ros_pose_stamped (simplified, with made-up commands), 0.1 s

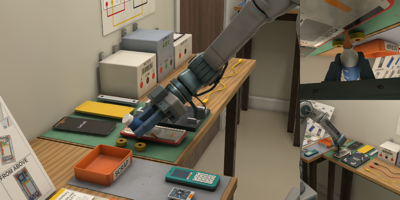R 504 80 50, 49 66 -58, -80 60 0, 27. Base. Camera -79 926 539, 50 -78 -37, -85 -53 -2
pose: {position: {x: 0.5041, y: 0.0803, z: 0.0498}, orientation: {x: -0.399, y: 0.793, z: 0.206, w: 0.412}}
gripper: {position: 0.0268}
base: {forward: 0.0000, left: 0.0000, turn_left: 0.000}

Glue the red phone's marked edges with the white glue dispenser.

pose: {position: {x: 0.4878, y: 0.0782, z: 0.0497}, orientation: {x: -0.400, y: 0.792, z: 0.206, w: 0.412}}
gripper: {position: 0.0002}
